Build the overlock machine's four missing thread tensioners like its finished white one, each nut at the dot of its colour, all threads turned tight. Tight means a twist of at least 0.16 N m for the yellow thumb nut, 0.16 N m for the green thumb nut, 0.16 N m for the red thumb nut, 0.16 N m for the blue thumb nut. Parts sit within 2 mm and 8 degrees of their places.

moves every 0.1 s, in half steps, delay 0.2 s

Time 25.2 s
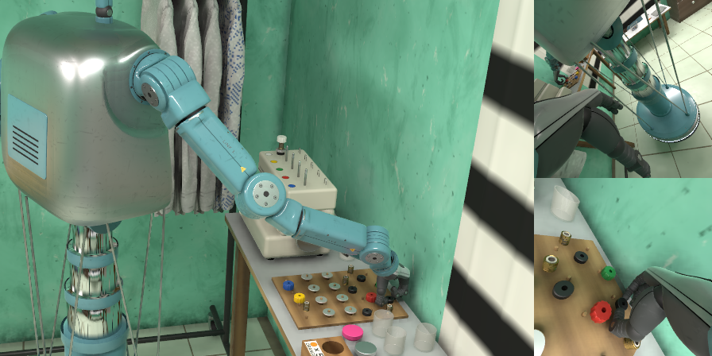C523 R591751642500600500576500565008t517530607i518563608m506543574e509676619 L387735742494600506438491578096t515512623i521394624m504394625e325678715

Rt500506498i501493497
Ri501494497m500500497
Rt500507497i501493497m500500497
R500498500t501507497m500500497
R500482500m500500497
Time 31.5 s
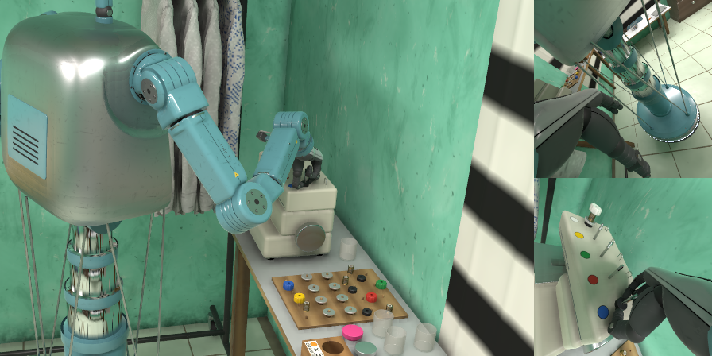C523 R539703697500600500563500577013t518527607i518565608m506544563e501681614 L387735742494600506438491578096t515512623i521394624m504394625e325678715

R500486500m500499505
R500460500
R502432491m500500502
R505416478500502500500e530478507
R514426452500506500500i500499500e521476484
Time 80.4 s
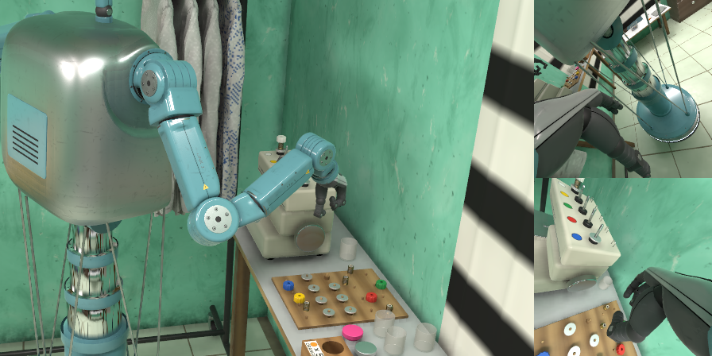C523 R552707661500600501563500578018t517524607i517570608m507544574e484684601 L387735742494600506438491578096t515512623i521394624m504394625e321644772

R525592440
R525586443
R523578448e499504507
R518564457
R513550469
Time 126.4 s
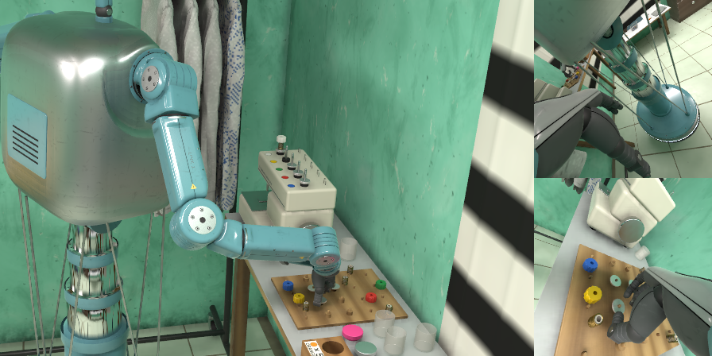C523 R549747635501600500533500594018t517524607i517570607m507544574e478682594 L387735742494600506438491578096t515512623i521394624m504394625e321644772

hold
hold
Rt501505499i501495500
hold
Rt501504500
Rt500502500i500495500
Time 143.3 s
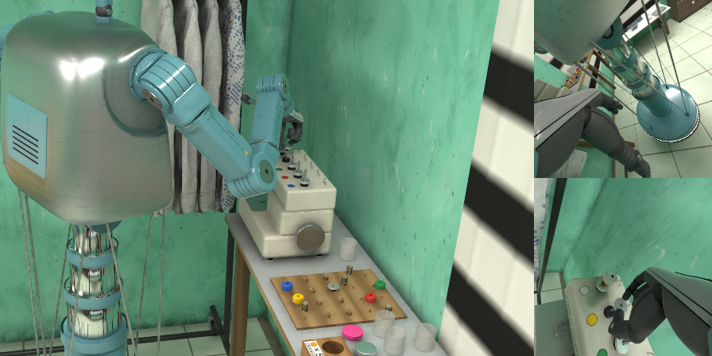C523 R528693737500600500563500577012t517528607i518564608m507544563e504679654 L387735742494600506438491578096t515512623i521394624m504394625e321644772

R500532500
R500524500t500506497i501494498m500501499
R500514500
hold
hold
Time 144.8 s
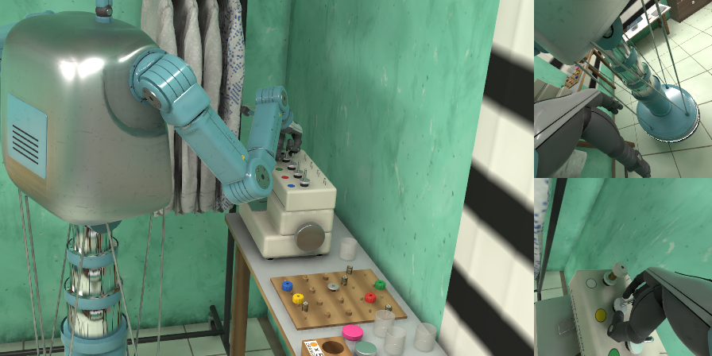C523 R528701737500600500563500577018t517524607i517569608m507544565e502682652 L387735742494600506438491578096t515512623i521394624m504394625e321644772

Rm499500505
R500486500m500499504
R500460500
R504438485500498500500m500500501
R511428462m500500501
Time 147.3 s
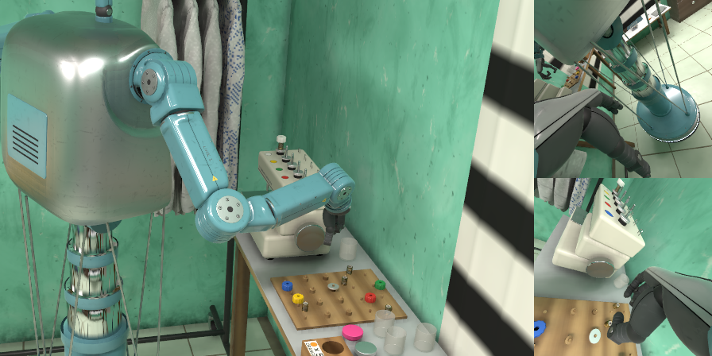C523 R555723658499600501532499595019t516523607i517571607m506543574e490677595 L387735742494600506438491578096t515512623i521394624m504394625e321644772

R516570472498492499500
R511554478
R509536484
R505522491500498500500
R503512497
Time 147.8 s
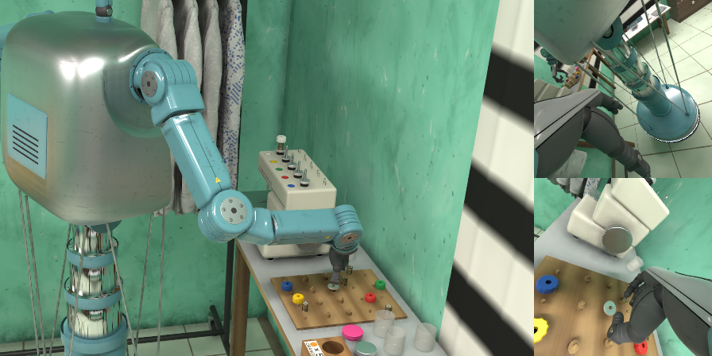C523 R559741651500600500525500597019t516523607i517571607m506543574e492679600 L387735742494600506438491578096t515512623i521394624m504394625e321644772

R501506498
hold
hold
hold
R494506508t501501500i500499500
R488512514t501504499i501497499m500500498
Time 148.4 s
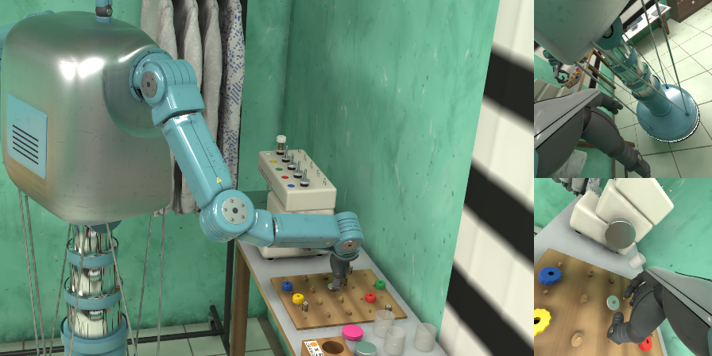C523 R559744649500600500524500597019t516523607i517571607m506543574e492680601 L387735742494600506438491578096t515512623i521394624m504394625e321644772

R490518512t500501500i500499500m499500500
R496520505t500503499i500498499m500500499
R500518500t500499500i500500501m500500501
R502512501
Ri500501501
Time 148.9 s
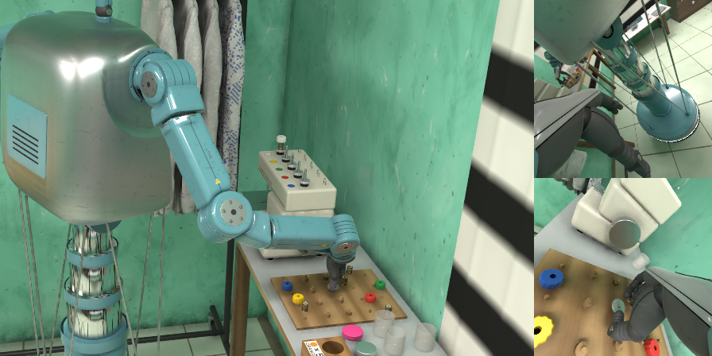C523 R558748651500600500524500597016t517525606i517569607m506543574e491681603 L387735742494600506438491578096t515512623i521394624m504394625e321644772

R500502500
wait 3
Rt500505500i500495500
hold
Ri500495500
Ri501495500
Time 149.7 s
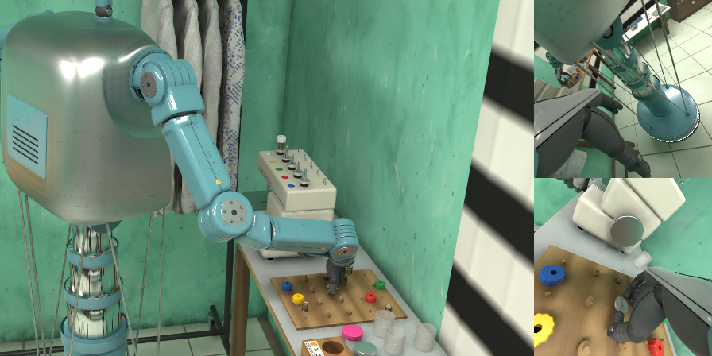C523 R558749651500600500524500597016t517525606i517569608m506543574e492681603 L387735742494600506438491578096t515512623i521394624m504394625e321644772

Rt500498500i500498499
Rt500500499i500497498m500500498
Rt501502498i501496497m500500497
R500500500t501505498i501495498m500500497
Rt500505498i501494498m500500497
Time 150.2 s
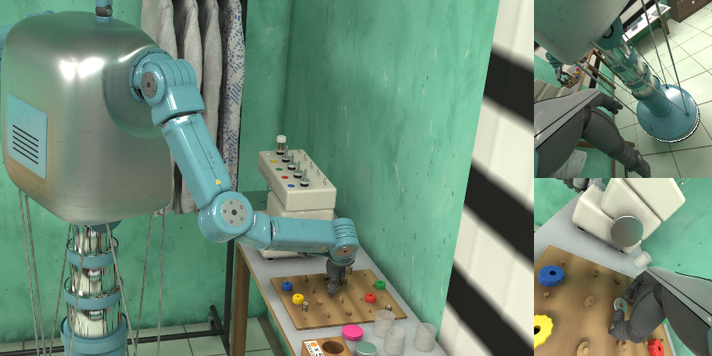C523 R558749651500600500524500597012t517527606i518564608m506543573e492681603 L387735742494600506438491578096t515512623i521394624m504394625e321644772

Rt500505498m500500497
R500488500m500500497
R500468500m500500497
R499446504500502500500
R494426510500504500500m500500497e491490474
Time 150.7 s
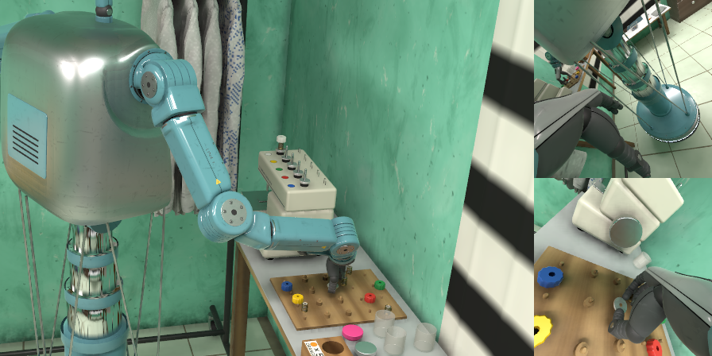C523 R558747651500600500524500597011t518528607i518565608m506544568e492681603 L387735742494600506438491578096t515512623i521394624m504394625e321644772

R489412519500508500500
R484406531500510500500m500500497
R479404540500512500500
R480402543502512501500
R477404543502512501500m500501499
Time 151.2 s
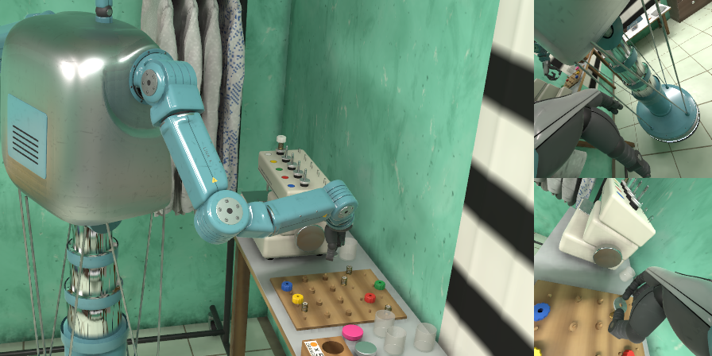C523 R555726656501600500530500595011t518528607i518565608m506544564e490678596 L387735742494600506438491578096t515512623i521394624m504394625e321644772

R478404544502512501500
R477406546500512500500e525494513
R477408549500512500500
R474416559502512501500
R474428572502512501500
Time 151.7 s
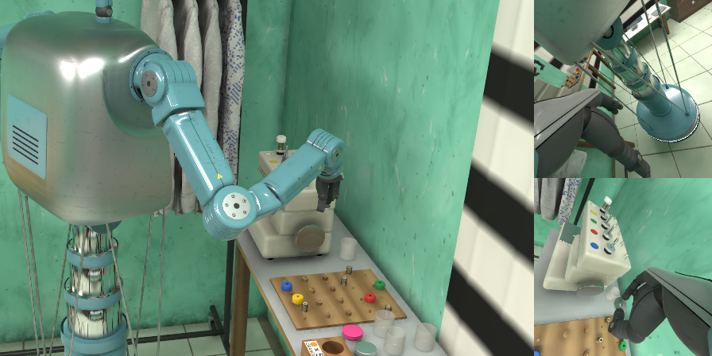C523 R549701668501600500541500591012t518528607i518565608m506544563e494675596 L387735742494600506438491578096t515512623i521394624m504394625e321644772

R470448585502512501500
R470468595500512500500
R467486601500510500500
R468494604502510501500e520520598
R469500605502512501500
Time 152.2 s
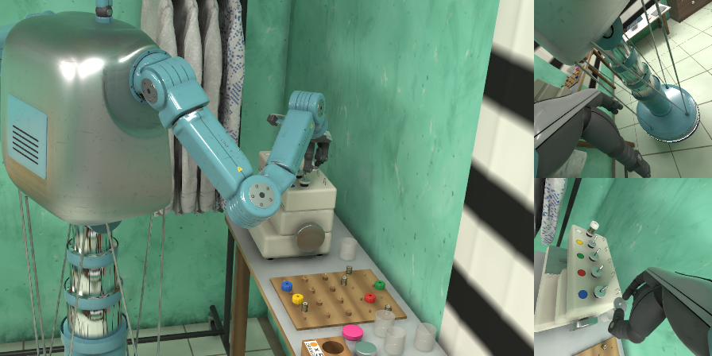C523 R542687689501600500551500586012t518528607i518565608m506545563e505674608 L387735742494600506438491578096t515512623i521394624m504394625e321644772

R469500605500512500500
R469500602500512500500
R469500602501512498500
R470502598503510500500
R473502587502506501500
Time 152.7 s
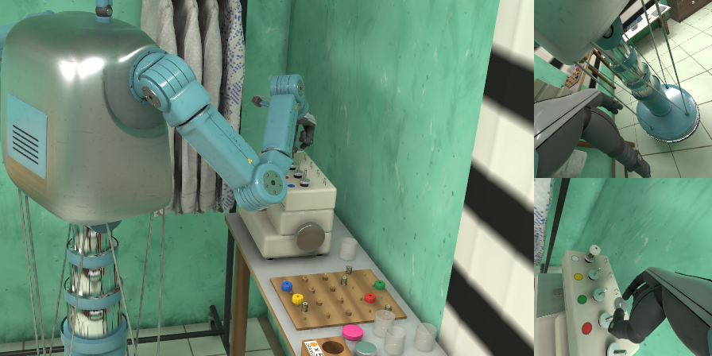C523 R533686716500600499560500580012t518528607i518565608m506545563e509678635 L387735742494600506438491578096t515512623i521394624m504394625e321644772

R480508570500504500500
R486514551
R490518531
R496516515
R499512504
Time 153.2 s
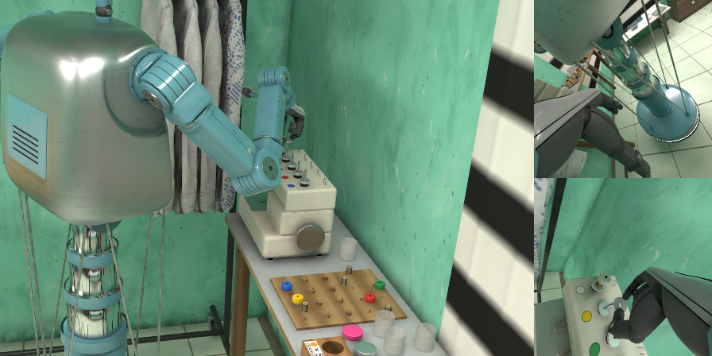C523 R528688735500600499563500577012t518528607i518565608m506545563e506678654 L387735742494600506438491578096t515512623i521394624m504394625e321644772

R500508500
hold
hold
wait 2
R501502498
R501506498
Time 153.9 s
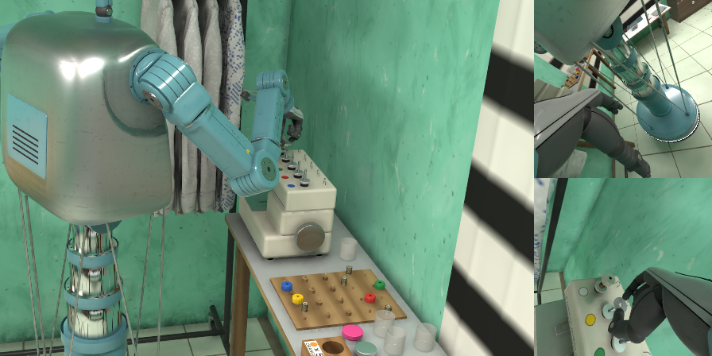C523 R527691736500600500563500577012t518528607i518565608m506545563e505678655 L387735742494600506438491578096t515512623i521394624m504394625e321644772

R501510498
R500510500
R500508500
R500506500
hold
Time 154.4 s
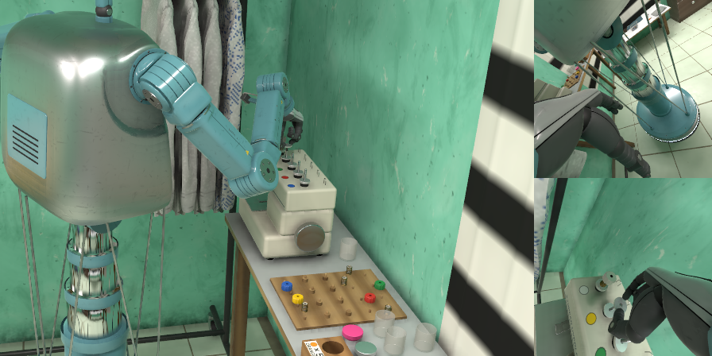C523 R528692736500600500563500577012t518528606i518565608m506545563e505679654 L387735742494600506438491578096t515512623i521394624m504394625e321644772

hold
hold
R500512500t498505497
R500526500
R500532500
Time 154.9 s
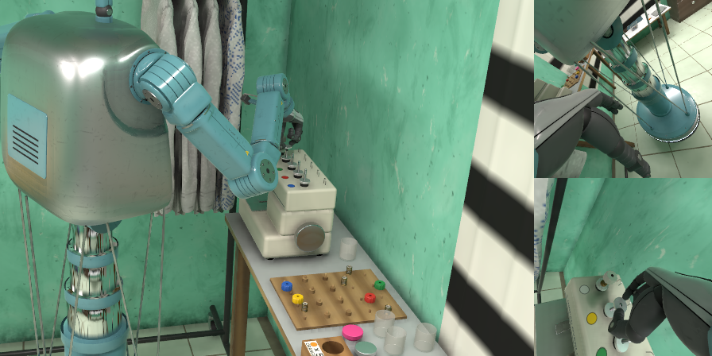C523 R528693736500600500563500577012t518528606i518565608m506545563e505679654 L387735742494600506438491578096t515512623i521394624m504394625e321644772

R500528500
R500520500
R500512500t501504498
hold
hold
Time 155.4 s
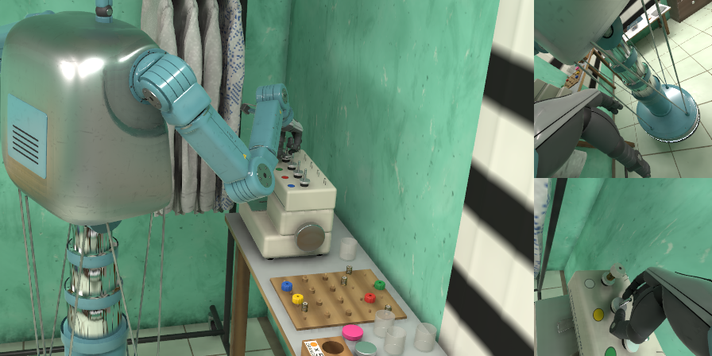C523 R528700736500600500563500577011t516529606i517565608m506545563e503681652 L387735742494600506438491578096t515512623i521394624m504394625e321644772

hold
Rt500503499i501496498
Rt500501500i500499500
Rt500499500i500501500
Rt500498500i500502500
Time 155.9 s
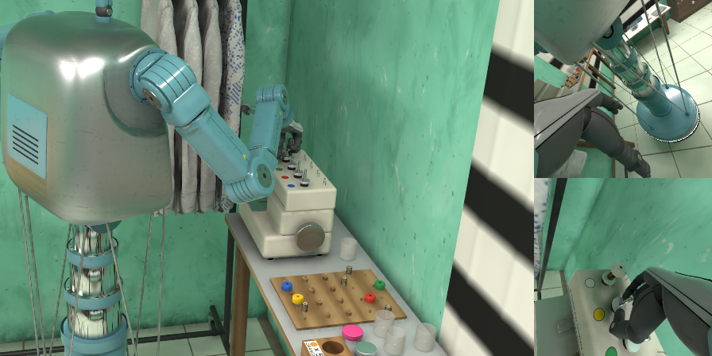C523 R528700736500600500563500577011t517529606i518565608m506545563e503681652 L387735742494600506438491578096t515512623i521394624m504394625e321644772

Rt500497500i500503500
Rt500496500i499504500m500499505
Rm500498507
Rm500498507
R500490500i500501499m500500506
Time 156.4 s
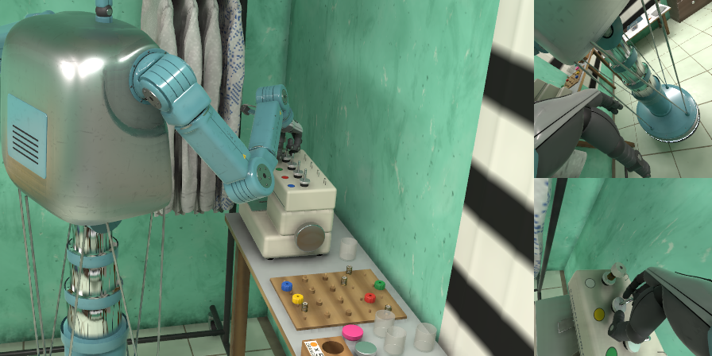C523 R528700736500600500563500577016t517525606i517569608m506544565e503681652 L387735742494600506438491578096t515512623i521394624m504394625e321644772

R500464500m500501504
R500438500m500501503
R498426499
R500428500
R500442500
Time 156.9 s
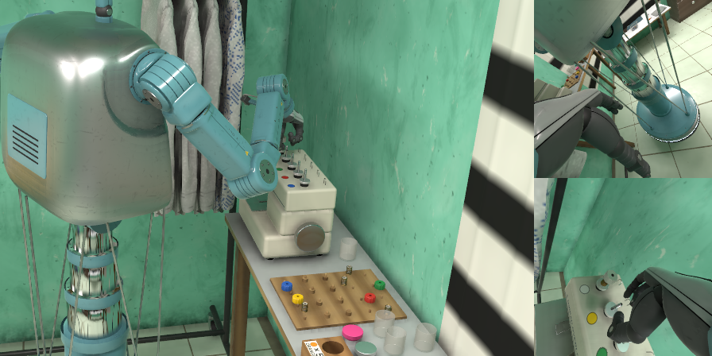C523 R528691736500600500563500577018t517524606i517570607m506543573e504679654 L387735742494600506438491578096t515512623i521394624m504394625e321644772

R500462500
hold
hold
R500500500
hold
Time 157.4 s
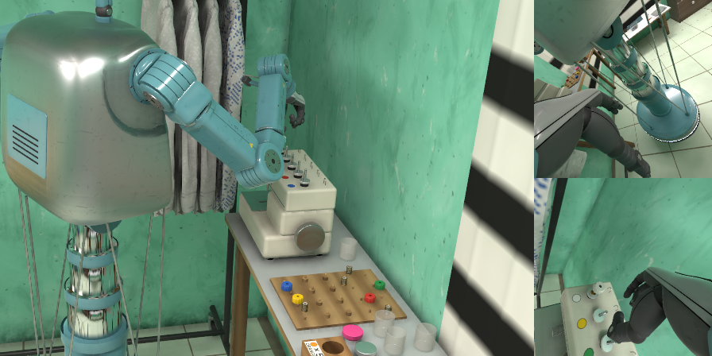C523 R528681736500600500563500577018t517524606i517570607m506543574e508675658 L387735742494600506438491578096t515512623i521394624m504394625e321644772

hold
Rt501499503i500502505
Rt501491511i498511513
Rt502479517i498525516
Rt501471514i499527511
Rt498473506i500522503
hold
Rt497493498i500505499
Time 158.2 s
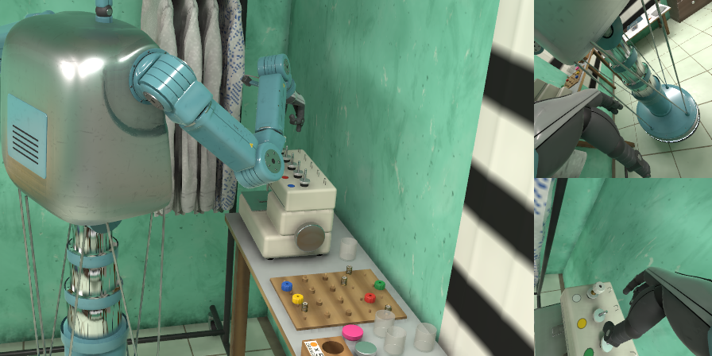C523 R528680736500600500563500577050t518505623i515594624m506543574e508675659 L387735742494600506438491578096t515512623i521394624m504394625e321644772

hold
Rt499504501i500499500
R505500481t500510501i501494502
R513500456t500516501i500489501
R522498424t500514500i500485501
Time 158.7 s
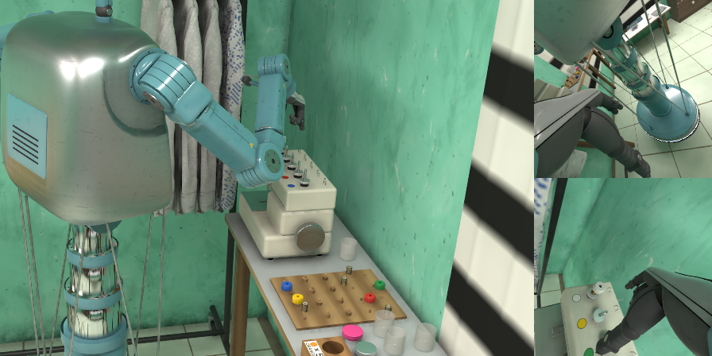C523 R528680736500600500563500577071t515489623i515606624m506543574e508675659 L387735742494600506438491578096t515512623i521394624m504394625e321644772

R529496404t500512500i500487500
R532496394t500513500i500488500
R532498391t500515500i500488500
R532498391t500513500i500488500
R532496391t500510500i500488500
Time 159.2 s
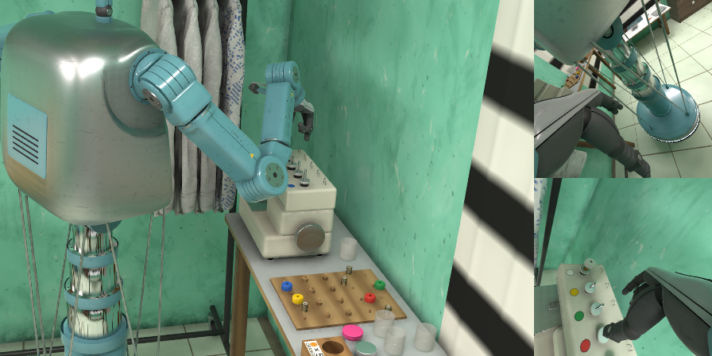C523 R534680717500600500563500577041t515510624i515586625m506543574e510677642 L387735742494600506438491578096t515512623i521394624m504394625e321644772

R532498391t500508500i500488500
R530500392t500508500i500489500
R528510393t500501499i500496499
R522522393t500499500i500499500e450502416
R514544399t500502500i500498500
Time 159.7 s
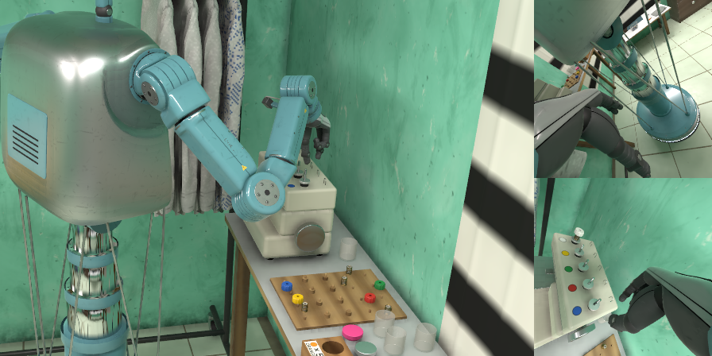C523 R542679688500600500563500578015t515526624i515568626m506543574e507676615 L387735742494600506438491578096t515512623i521394624m504394625e321644772

R506562409t500503500i500496500
R499576418t500499500i500499500
R494584427t500501500i500499500
R491588430t500504499i500496499m500500499
R491588430t500502500i500499500m500500501
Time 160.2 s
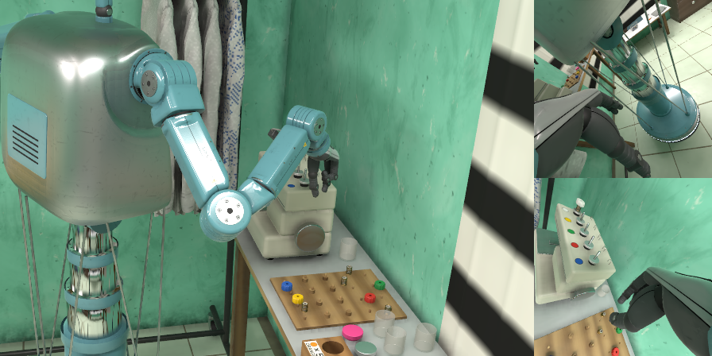C523 R545692663500600500563500578011t515528624i515564625m506543574e489679597 L387735742494600506438491578096t515512623i521394624m504394625e321644772

R491588430t500502500i500497500m500500501
R491590430t500499501i500502501e431508489
R490590431
R490588431
R490580434
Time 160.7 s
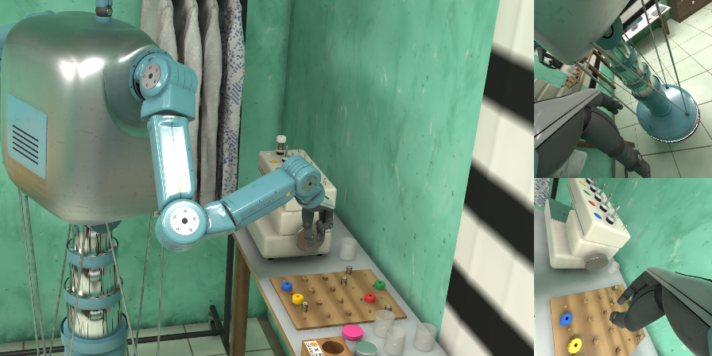C523 R543715644500600500563500578008t515530624i516562625m506543574e468681590 L387735742494600506438491578096t515512623i521394624m504394625e321644772

R492572441
R495558454
R496546465
R497530476
R498518487
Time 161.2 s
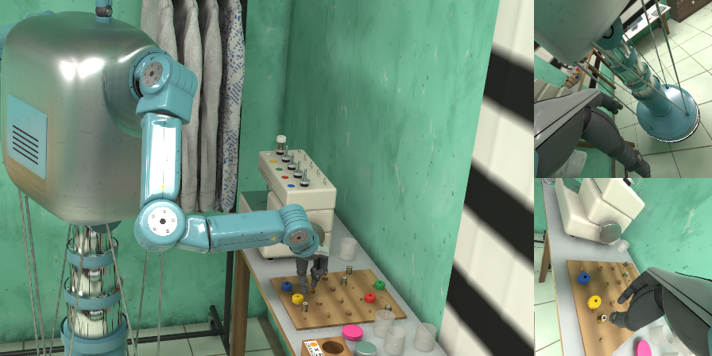C523 R541735628500600500563500578010t515529625i516564626m506543575e459681588 L387735742494600506438491578096t515512623i521394624m504394625e321644772

R500510494
R500504497
hold
R500500500
hold
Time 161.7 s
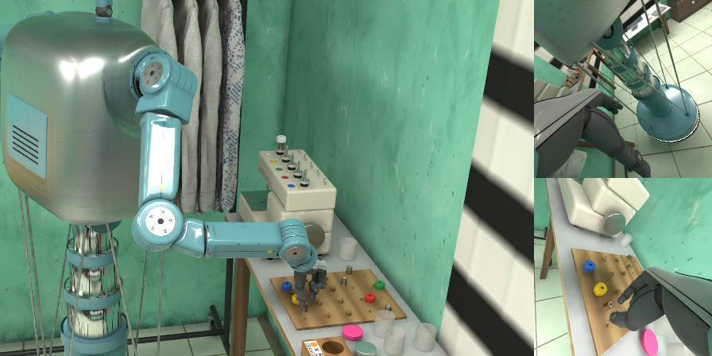C523 R540740624500600500563500577010t515529625i516564626m506543575e459681588 L387735742494600506438491578096t515512623i521394624m504394625e321644772

hold
R497506510
R492512519
R494520516
R498526506
R500524500
R500516500
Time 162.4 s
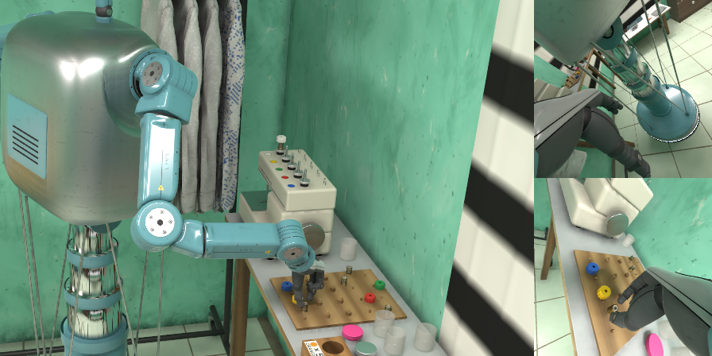C523 R539743627500600500563500578010t515529625i516564626m506543575e458682590 L387735742494600506438491578096t515512623i521394624m504394625e321644772

R500508500
hold
R500500500
hold
hold
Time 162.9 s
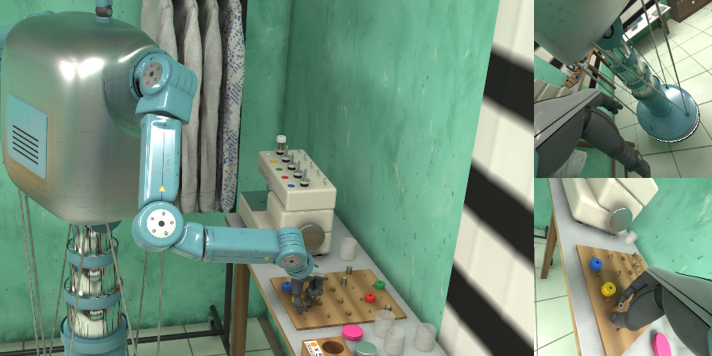C523 R539746627500600500563500578010t515529625i516564626m506543575e458683591 L387735742494600506438491578096t515512623i521394624m504394625e321644772

Rt500506500i500494500
hold
Rt500506500i500493500
Ri501495500
Rt500505498i501494498m500500499
Rt501509497i502491496m500500497
Rt502512496i502489495
